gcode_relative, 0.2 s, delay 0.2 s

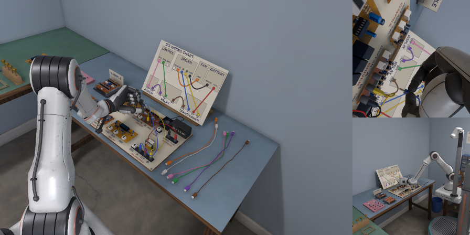R 681 291 932, 75 -61 -26, 63 78 -3, 0, tips 24 54 155, 26 77 157, 9 63 90, -14 61 80, -32 59 72. Base. Camera -9 -363 1719, 62 42 -66, 63 -77 11

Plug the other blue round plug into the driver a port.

G91 G1 X0.5 Y0.4 Z-14.8 A0.8 B-0.7 C-0.5 S0.0
